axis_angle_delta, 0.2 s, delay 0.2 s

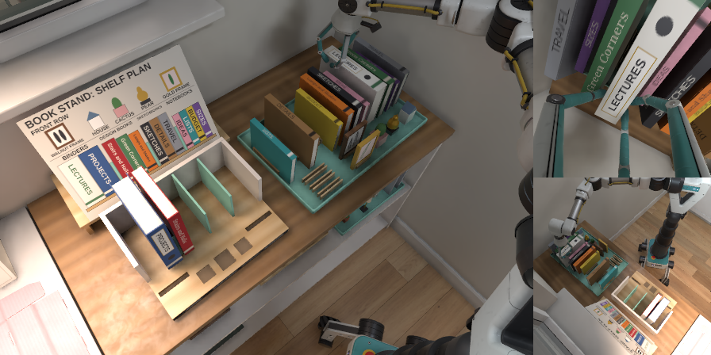R 478 -747 155, 13 -8 -99, 50 87 0, 35, tips 0 -39 198, 11 12 195, -10 12 195. Base. Camera 350 214 1007, 18 -49 -85, -94 -34 0

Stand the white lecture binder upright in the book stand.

position: 0.0 -0.1 4.4; rotation: -0.65 -0.76 -0.06 1.0; gripper: 2.0; thumb: 0.0 4.0 -1.2; index: 0.0 -2.8 -0.6; middle: 0.0 -2.9 -0.6
base: 0.0 0.0 0.0
